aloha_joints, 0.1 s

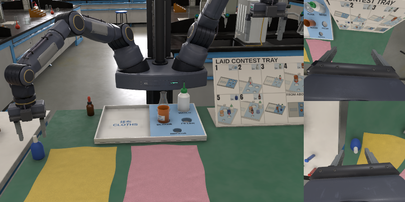R joints 23 62 -7 40 -13 69 -37, 607 -477 897, 0 -1 -100, -26 97 -1, 64. L joints 5 11 -4 80 -19 85 -7, 438 360 1188, 0 0 -100, 0 100 0, 110. Torso joints 576. Base. Camera 1477 -69 1404, -91 1 -41, 2 100 -2
[0.084, 0.198, -0.065, 1.405, -0.334, 1.490, -0.129, 1.00, 0.406, 1.089, -0.115, 0.704, -0.235, 1.203, -0.646, 0.58, 0.576, 0.000, 0.000, 0.000]

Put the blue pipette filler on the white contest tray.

[0.084, 0.198, -0.065, 1.405, -0.334, 1.490, -0.128, 1.00, 0.418, 1.129, -0.114, 0.693, -0.234, 1.173, -0.648, 0.56, 0.577, 0.000, 0.000, 0.000]
